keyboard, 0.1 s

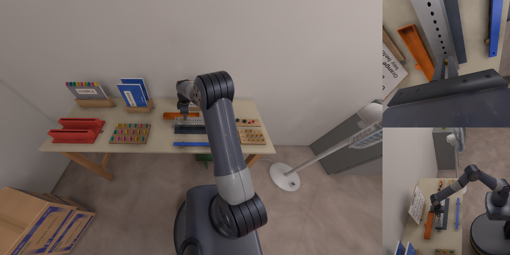R -38 617 572, 0 100 -1, -1 -1 -100, 10. Base. Head 0 52. Camera 723, 0 79 62, 100 0 0

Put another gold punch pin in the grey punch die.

> f2 x10
